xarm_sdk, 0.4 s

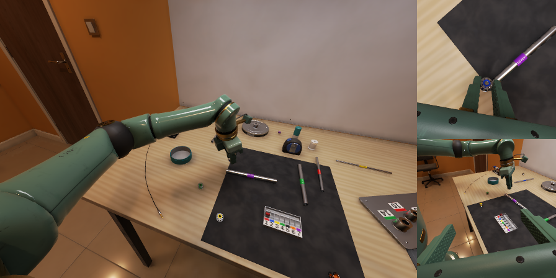R 372 -188 216, 27 90 -35, 96 -21 19, 110. L 625 170 65, 22 -11 -97, -69 -72 -7, 20. Base. Camera 195 40 471, 72 37 -59, 46 -89 0
right.set_servo_cartesian([371.9, -188.1, 216.3, 150.8, -66.7, 104.7])
right.set_gripper_position(850)
left.set_servo_cartesian([624.6, 169.9, 64.7, -175.9, -13.7, -44.6])
left.set_gripper_position(152)
base.move(0.0, 0.0, 0.0)

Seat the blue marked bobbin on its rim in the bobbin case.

right.set_servo_cartesian([372.0, -188.3, 216.3, 150.8, -66.7, 104.8])
left.set_servo_cartesian([583.9, 104.7, 64.4, -176.3, -1.7, -57.2])
left.set_gripper_position(123)
base.move(0.0, 0.1, 0.0)
